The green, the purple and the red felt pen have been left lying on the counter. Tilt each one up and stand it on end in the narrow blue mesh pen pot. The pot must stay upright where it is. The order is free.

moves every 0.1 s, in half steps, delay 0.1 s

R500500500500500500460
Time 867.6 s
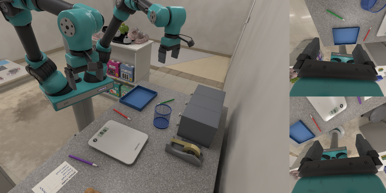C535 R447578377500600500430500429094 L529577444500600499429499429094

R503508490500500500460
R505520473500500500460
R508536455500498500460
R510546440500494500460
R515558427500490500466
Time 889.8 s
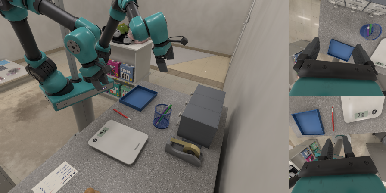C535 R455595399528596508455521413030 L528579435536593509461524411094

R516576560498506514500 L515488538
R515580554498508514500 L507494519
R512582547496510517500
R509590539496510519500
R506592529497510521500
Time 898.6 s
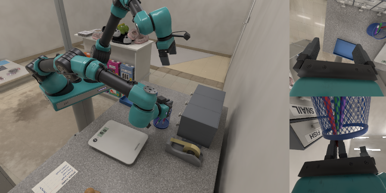C535 R531613398567524570427500569008 L531576444535593509459524412094

hold
R500500500500502500516
hold
hold
hold
hold
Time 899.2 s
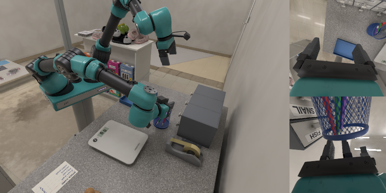C535 R531613398567524570428500569024 L531576444535593509459524412094

hold
R491484491500500500540
R482466482500500500540
R472450469500500500540
R465440462500498500540
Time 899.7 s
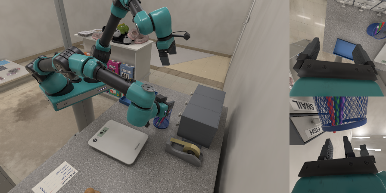C535 R529608395567524570428500569040 L531576444534593509459524412094

R453430452500500500540
R449432446500500500540
R446434443
R446438443
R448448444
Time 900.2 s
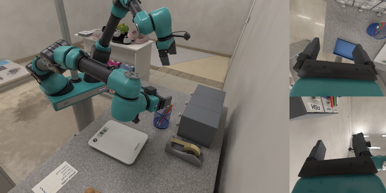C535 R517591383567524570428500569081 L531576444534593509459524412094

R453456452
R465468464
R477480477
R488490487
hold
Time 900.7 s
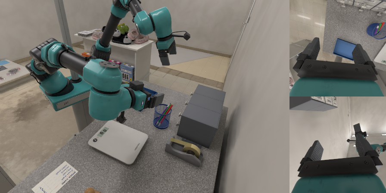C535 R506581372567524570428500569094 L531576444534593509459524412094

hold
hold
hold
hold
hold
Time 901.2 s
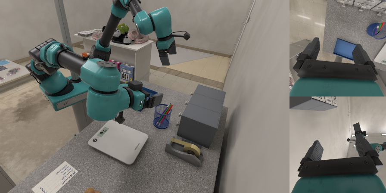C535 R505580371567524570428500569094 L531576444535593509459524412094

hold
hold
hold
hold
hold
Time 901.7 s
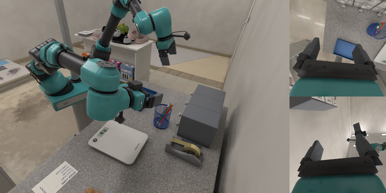C535 R505580371567524570428500569094 L531576444535593509459524412094

done
